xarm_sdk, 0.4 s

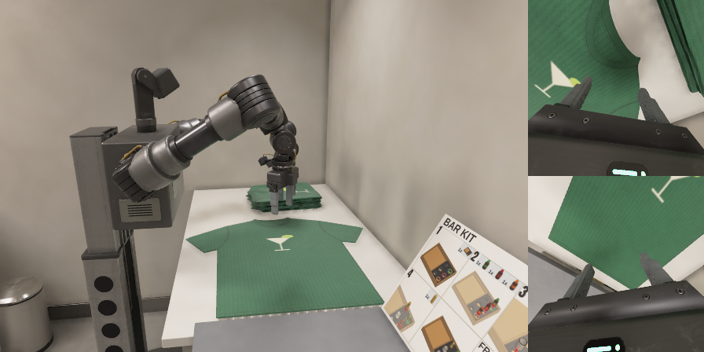R 473 -144 1056, -1 0 -100, 61 79 0, 82. L 560 301 937, -1 0 -100, 70 71 0, 82. Base. Camera 314 -1234 1470, 9 96 -27, 100 -10 -2
right.set_servo_cartesian([473.0, -143.8, 1056.4, -179.9, -0.4, 142.2])
right.set_gripper_position(632)
left.set_servo_cartesian([559.9, 301.1, 937.1, -179.9, -0.3, 135.4])
left.set_gripper_position(633)
base.move(0.0, 0.0, 0.0)

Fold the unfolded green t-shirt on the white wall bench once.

right.set_servo_cartesian([524.6, -198.7, 1010.9, -180.1, -0.1, 127.5])
right.set_gripper_position(586)
left.set_servo_cartesian([579.4, 304.5, 924.4, -179.9, -0.1, 123.9])
left.set_gripper_position(587)
